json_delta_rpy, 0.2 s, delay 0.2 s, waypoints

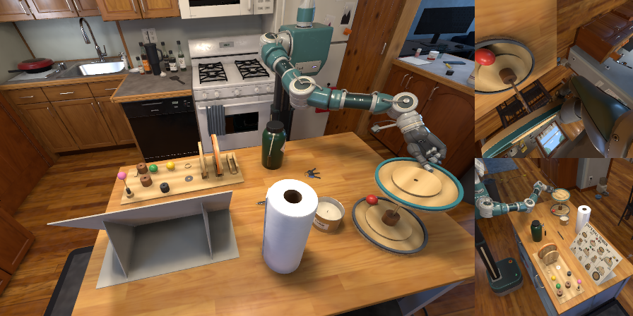R 778 84 204, 80 -52 -30, 31 79 -54, 0, tips -5 44 119, 22 42 122, 7 56 127, -10 43 55, -22 42 51. Base. Camera 1122 -534 667, -76 14 -64, 21 98 -4

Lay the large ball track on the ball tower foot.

{"arm": {"position": {"x": 0.1, "y": 0.9, "z": -7.6}, "rotation": {"roll": -0.3, "pitch": -0.1, "yaw": 0.0}, "thumb": {"thumb_x": 21.0, "thumb_y": 25.3, "thumb_z": -10.4}, "index": {"index_x": -2.6, "index_y": -8.1, "index_z": -4.3}, "middle": {"middle_x": -1.7, "middle_y": -18.4, "middle_z": -10.4}, "ring": {"ring_x": -0.2, "ring_y": 0.2, "ring_z": -0.2}, "little": {"little_x": 1.0, "little_y": -1.8, "little_z": 1.7}}, "base": {"forward": 0.0, "left": 0.7, "turn_left": 0.0}}
